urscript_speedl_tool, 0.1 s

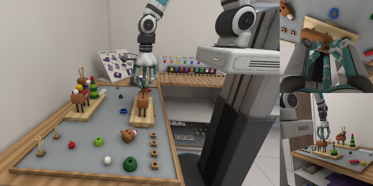R 25 202 594, -1 100 -1, 62 1 78, 38, tips 0 -27 147, 26 -8 147, 16 22 147, -16 22 146, -25 -9 147. Base. Camera 1249, 1 39 92, 100 -3 0

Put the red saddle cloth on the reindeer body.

speedl(in_tool([0.068, 0.140, -0.064, 0.01, 0.00, -0.74]), a=5)
rq_move(166)
set_thumb([0.000, -0.033, -0.001])
set_index([0.029, -0.008, 0.000])
set_middle([0.024, 0.028, -0.002])
set_ring([-0.020, 0.028, -0.002])
set_little([-0.034, -0.008, 0.000])
set_base([0.000, 0.000, 0.00])
